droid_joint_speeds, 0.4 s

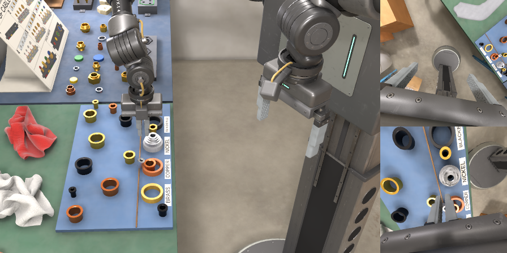R joints 83 59 -119 123 -61 -22 -86, 354 -372 100, 0 0 -100, -83 55 0, 8. L joints 133 24 -96 131 -70 36 -158, 363 136 465, 0 0 -100, 0 -100 0, 110. Torso joints 904. Camera 895 547 1020, -47 -60 -65, -80 60 2

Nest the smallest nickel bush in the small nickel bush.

[-0.02, -0.10, -0.01, -0.01, -0.04, -0.08, -0.21, 0.72, -0.01, 0.01, -0.01, -0.01, -0.01, 0.00, -0.02, 0.00, 0.000]
